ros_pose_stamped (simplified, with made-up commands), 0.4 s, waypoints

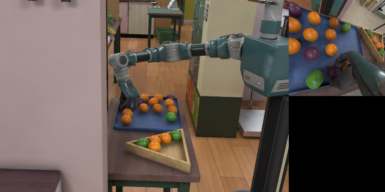R 554 -294 802, 17 -25 -95, -55 78 -31, 42, tips 15 16 124, 24 74 125, 6 72 125, -10 40 66, -21 39 60. Camera 973 1044 1419, -33 -87 -37, -94 34 3
pose: {position: {x: 0.5544, y: -0.2938, z: 0.8022}, orientation: {x: -0.299, y: 0.942, z: -0.149, w: 0.043}}
gripper: {position: 0.0421}
thumb: {thumb_x: 0.0146, thumb_y: 0.0156, thumb_z: 0.1244}
index: {index_x: 0.0240, index_y: 0.0739, index_z: 0.1253}
middle: {middle_x: 0.0062, middle_y: 0.0716, middle_z: 0.1250}
ring: {ring_x: -0.0101, ring_y: 0.0402, ring_z: 0.0662}
little: {little_x: -0.0213, little_y: 0.0389, little_z: 0.0599}

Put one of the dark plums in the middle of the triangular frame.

pose: {position: {x: 0.5552, y: -0.2939, z: 0.8093}, orientation: {x: -0.298, y: 0.942, z: -0.148, w: 0.043}}
gripper: {position: 0.0234}
thumb: {thumb_x: 0.0157, thumb_y: 0.0289, thumb_z: 0.1224}
index: {index_x: 0.0228, index_y: 0.0669, index_z: 0.1243}
middle: {middle_x: 0.0062, middle_y: 0.0678, middle_z: 0.1241}
ring: {ring_x: -0.0101, ring_y: 0.0402, ring_z: 0.0632}
little: {little_x: -0.0203, little_y: 0.0389, little_z: 0.0567}
